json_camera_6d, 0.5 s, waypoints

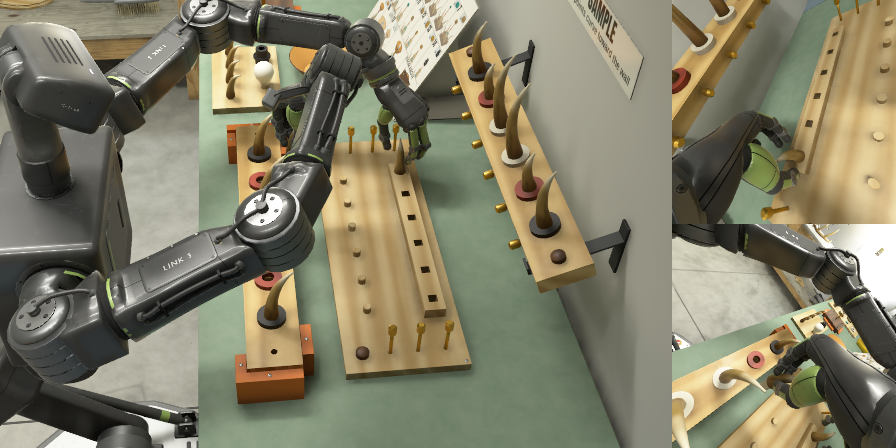R -76 -142 1476, -2 73 68, -56 -57 60, 7, tips 16 36 124, 24 56 125, 6 60 126, -10 43 56, -22 42 51. L 121 -141 1638, -2 72 69, -78 -44 44, 39, tips 15 -20 124, 24 -74 126, 6 -74 125, -10 -40 66, -22 -39 59. Base. Camera 1089, 2 -73 -69
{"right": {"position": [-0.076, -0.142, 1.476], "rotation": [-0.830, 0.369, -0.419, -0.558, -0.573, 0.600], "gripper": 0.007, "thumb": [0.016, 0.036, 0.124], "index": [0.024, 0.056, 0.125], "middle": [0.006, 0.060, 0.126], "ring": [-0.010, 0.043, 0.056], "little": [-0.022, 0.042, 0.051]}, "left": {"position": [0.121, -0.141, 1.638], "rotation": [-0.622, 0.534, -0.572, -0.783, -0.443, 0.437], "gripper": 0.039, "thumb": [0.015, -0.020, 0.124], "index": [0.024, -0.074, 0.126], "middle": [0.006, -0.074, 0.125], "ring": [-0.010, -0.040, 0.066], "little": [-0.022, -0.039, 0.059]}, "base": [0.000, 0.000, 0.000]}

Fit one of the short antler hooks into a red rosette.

{"right": {"position": [-0.133, -0.133, 1.538], "rotation": [-0.624, 0.524, -0.580, -0.782, -0.436, 0.446], "gripper": 0.000, "thumb": [0.016, 0.051, 0.119], "index": [0.023, 0.051, 0.123], "middle": [0.005, 0.047, 0.119], "ring": [-0.010, 0.043, 0.056], "little": [-0.022, 0.042, 0.051]}, "left": {"position": [0.122, -0.141, 1.640], "rotation": [-0.621, 0.535, -0.573, -0.784, -0.443, 0.436], "gripper": 0.039, "thumb": [0.015, -0.019, 0.124], "index": [0.024, -0.073, 0.126], "middle": [0.006, -0.074, 0.125], "ring": [-0.010, -0.040, 0.065], "little": [-0.021, -0.039, 0.059]}, "base": [0.000, 0.000, 0.000]}
